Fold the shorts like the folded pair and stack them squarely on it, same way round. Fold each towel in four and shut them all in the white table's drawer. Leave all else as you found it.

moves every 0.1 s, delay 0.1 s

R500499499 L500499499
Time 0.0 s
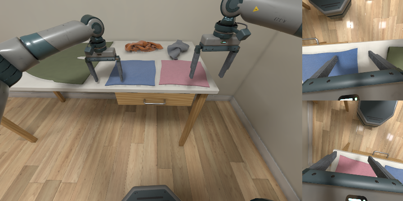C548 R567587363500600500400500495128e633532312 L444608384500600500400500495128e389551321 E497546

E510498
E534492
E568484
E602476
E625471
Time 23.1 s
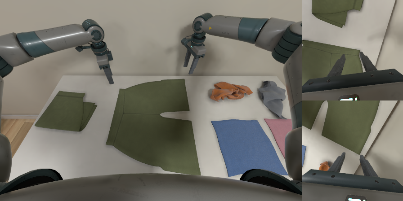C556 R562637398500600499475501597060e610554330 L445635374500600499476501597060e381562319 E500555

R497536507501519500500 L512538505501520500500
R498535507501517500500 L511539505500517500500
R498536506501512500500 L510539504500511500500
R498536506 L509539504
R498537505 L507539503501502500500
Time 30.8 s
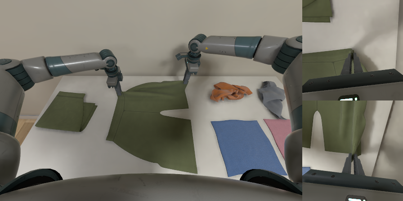C556 R559649383500600500501500600009e619558325 L452660367500600500502500600009e383575319 E500555

R499470470 L499484483
R498471469500501500500 L498485483
R498471469 L498485483
R498471468e512483491 L499485483
R499471468e511482491 L499485482499501500500
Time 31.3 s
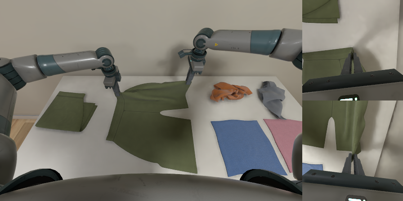C556 R559637371500600501502499600009e626551320 L451654361500600500503500600009e379572316 E500555

R498471468 L499485482
R498472467 L499485482
R498473467 L499485482
R498473466 L498486481e493491496
R498473466499501500500 L498486481
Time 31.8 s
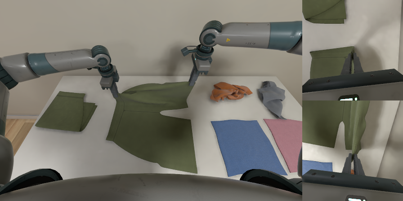C556 R558626358500600501502499600009e631544316 L451648354500600500504500600009e376569314 E500555

R498473465 L498487480
R499475465 L499487480500501500500
R498475464 L499488480
R498476464e506485491 L499487480
R498477465 L499488481
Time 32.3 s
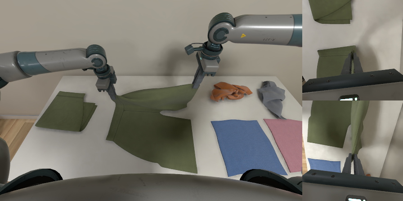C556 R557615344500600501503499600009e636539311 L450643346500600500505500600009e373566312 E500555

R499484474 L499491486
hold
L499498496
hold
hold
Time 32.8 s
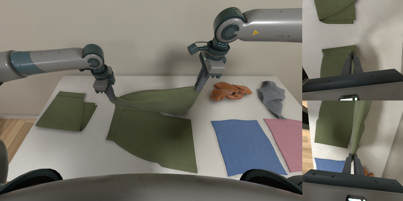C556 R557611338500600500503500600009e637536309 L450640343500600500505500600009e371565311 E500555

R500498499
R500498498
hold
hold
hold
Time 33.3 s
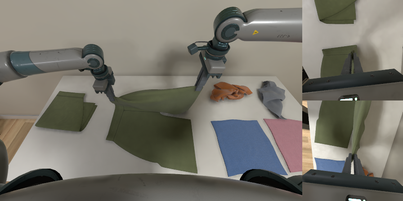C556 R557611338500600500503500600009e637536309 L450640343500600500505500600009e371565311 E500555

hold
hold
hold
hold
hold
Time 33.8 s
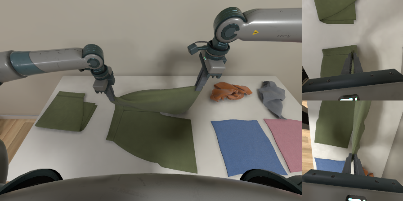C556 R557611338500600500503500600009e637536309 L450640343500600500505500600009e371565311 E500555

hold
hold
hold
L500499500
R500499500 L500499501 B499500500
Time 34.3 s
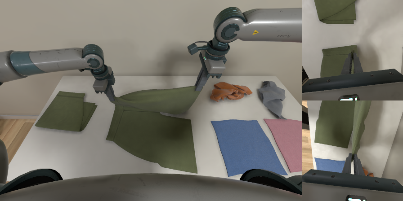C556 R557611338500600500503500600009e637536309 L450640343500600500505500600009e371565311 E500555

R500499501 L500499502 B498500500
R500499503 L500499502 B497500500
R500498503 L500499503 B496500500
R500499505 L500499505 B494500500
R500499506 L500499506 B493500500
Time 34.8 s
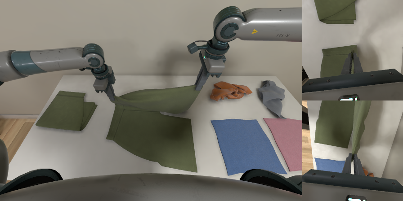C556 R557611339500600500503500600009e637536310 L450640345500600500505500600009e372565311 E500555

R500499507 L500499507 B493500500
R500498508 L499499508 B492500500
R500499510 L499500510 B491500500
R500499511 L499499511 B490500500
R500499511 L500499512 B489500500
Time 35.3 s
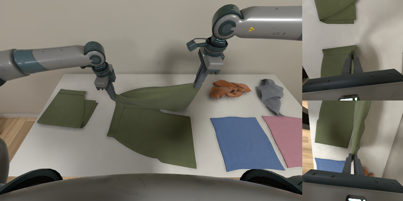C556 R557611343500600500503500600009e635536311 L450641348500600500505500600009e373565312 E500555

R500499513 L500499513 B488500500
R500499514 L500499514 B487500500
R500499515 L500499515 B486500500
R500499516 L500499516 B486500500
R500498516 L500499516 B485500500
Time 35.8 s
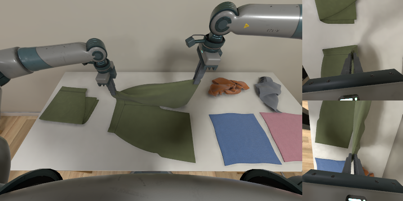C556 R557611349500600500503500600009e633537313 L450641355500600499505501600009e375565314 E500555

R500498517 L500499517 B485500500
R500499518 L500499518 B484500500
R500499519e491498508 L500498519e510498509 B484500500
R501499520 L500499520e510497508 B483500500
R500498520 L500499520 B482500500
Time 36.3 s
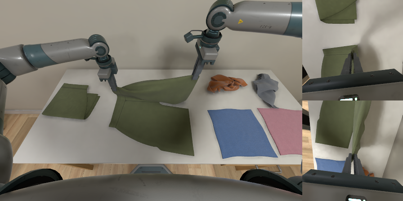C556 R557611357500600500503500600009e631537315 L450641363500600499505501600009e379565317 E500555

R500498520 L499499520 B482500500
R500499520 L500499520 B482500500
R501499520 L499498521 B482500500
R500500521 L500499521 B482500500
R500499521 L500499521 B482500500
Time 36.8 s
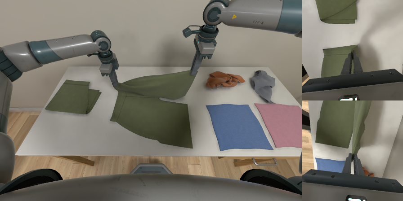C556 R557611366500600500503500600009e627537318 L450641372500600499505501600009e382565320 E500555

R500499521 L500499521 B482500500
R500498521 L500499521 B481500501
R500498520 L500498521 B482500501
R500498520 L500498521 B482500500
R501499520 L499499521 B482500500
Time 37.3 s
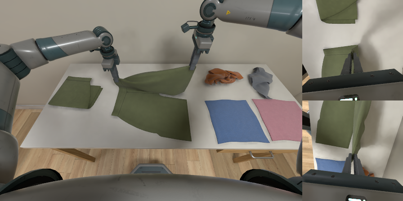C556 R557611375500600500503500600009e623538321 L450641381501600499505501600009e387565323 E500555

R501499521 L500499521 B482500500
R500499520 L499499519 B483500500
R500498519 L500499519 B484500500
R500499519 L500499519 B484500500
R500499518 L500499518e517499509 B484500500
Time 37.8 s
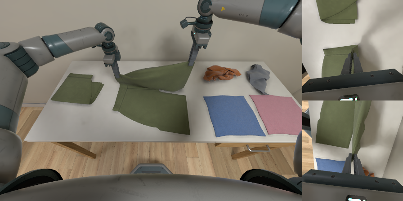C556 R557611384500600500503500600009e618539324 L450641389501600499505501600009e393565326 E500555

R500499517 L500499517e517498509 B485500500
R500498516 L500498516 B486500500
R500498515 L499499516 B486500500
R500499515 L500499515 B487500500
R500499514 L500499514 B488500500
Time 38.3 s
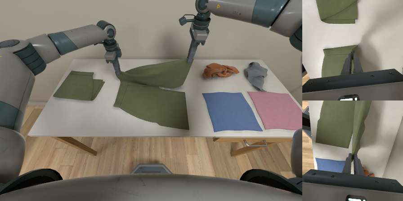C556 R557612391500600500503500600009e614540327 L450641396500600499505501600009e398565329 E500555

R500499513 L500498513 B489500500
R500499512 L500499512 B489500500
R500499510 L500499510 B490500500
R500498509 L499499509 B491500500
R500499508 L499499508 B492500500
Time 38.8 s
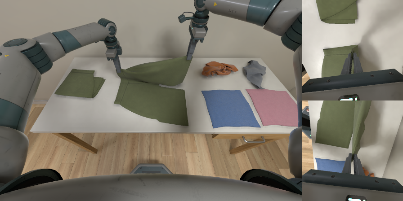C556 R557612396500600500503500600009e610541329 L450641402500600499505500600009e402565331 E500555

R501499508 L500499508 B493500500
R501499506 L500499506 B494500500
R500499505 L500498505 B496500500
R500498503 L500498503 B497500500
R500499502 L500498502 B498500500
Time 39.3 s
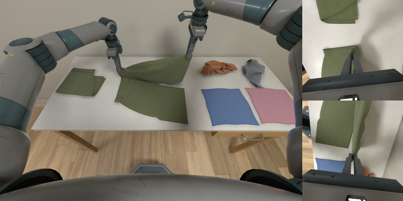C556 R557612399500600500503500600009e607541330 L450641405500600500505500600009e405565332 E500555

R500499501 L500499501
hold
hold
L499499499
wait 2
L500499498
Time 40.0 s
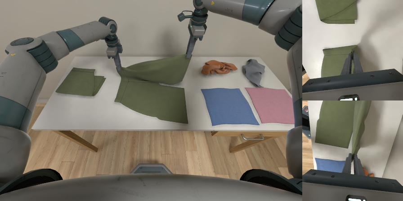C556 R557612400500600500503500600009e607541330 L450641405500600500505500600009e406565332 E500555

hold
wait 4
R499506490502500500500 L500501494502500500500
R499512481504500500500 L499504490504500500500
R499518473506500500500 L498506486506500500500
R499518471507500500500 L499507485507500500500
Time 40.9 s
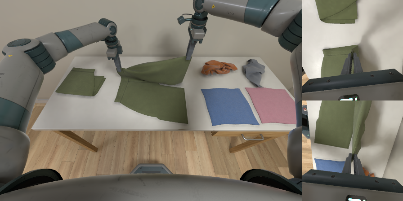C556 R557615395500600504503496600009e612542327 L450642403500600503505497600009e402566330 E500555

R498519470506501500500 L499507484507500499500
R497520471506501500500 L499508485506500499500
R497520471506501500500 L498508485506500499500
R498521472506500500500 L499508486506500499500
R498521472506500500500 L498508485507500500500
